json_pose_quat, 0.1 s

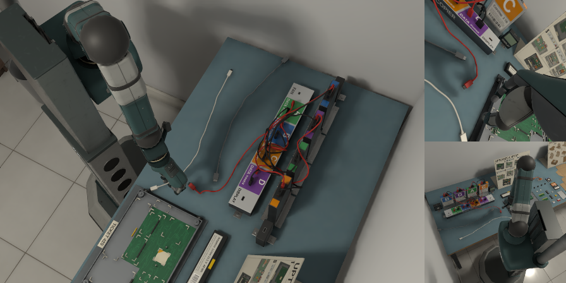R -13 -358 83, -20 21 -96, 13 -96 -24, 14, tips 15 27 124, 15 68 125, 6 44 74. Base. Camera -199 -904 1431, 25 38 -89, 75 -66 -7
{"arm": {"position": [-0.013, -0.358, 0.083], "rotation": [0.113, -0.986, -0.077, 0.095], "gripper": 0.014, "thumb": [0.015, 0.027, 0.124], "index": [0.015, 0.068, 0.125], "middle": [0.006, 0.044, 0.074]}, "base": [0.000, 0.000, 0.000]}

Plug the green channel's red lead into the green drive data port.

{"arm": {"position": [0.000, -0.364, 0.095], "rotation": [0.094, -0.988, -0.076, 0.091], "gripper": 0.017, "thumb": [0.015, 0.025, 0.124], "index": [0.015, 0.070, 0.125]}}
